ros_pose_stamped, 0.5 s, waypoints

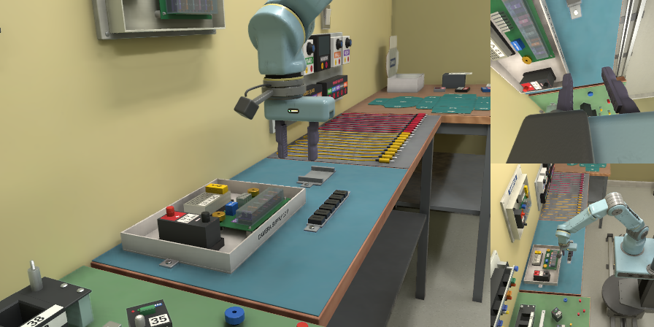R 521 189 157, 0 -1 -100, -100 2 0, 41. Base. Camera 230 855 342, 47 -84 -27, -88 -47 -6
pose: {position: {x: 0.5209, y: 0.1893, z: 0.1573}, orientation: {x: 0.701, y: -0.713, z: 0.003, w: 0.002}}
gripper: {position: 0.0405}
base: {forward: 0.0000, left: 0.0000, turn_left: 0.000}

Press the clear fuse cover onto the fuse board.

finished: true
